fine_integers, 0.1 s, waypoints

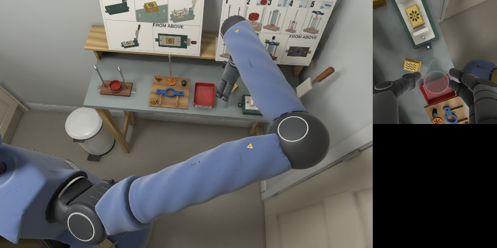R 756 -394 946, 0 1 -100, -100 8 0, 63, tips 0 -44 177, 15 43 178, -15 42 178. Base. Camera 115 -495 1856, 40 19 -90, 44 -90 1
75593,-39428,94559,-21313,23027,63,6342,0,-4358,17674,1517,4255,17815,-1517,4213,17812,0,0,0

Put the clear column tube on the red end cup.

75621,-39442,94638,-21310,23024,67,4624,0,-3158,17674,1517,3055,17815,-1517,3013,17812,0,4,-3
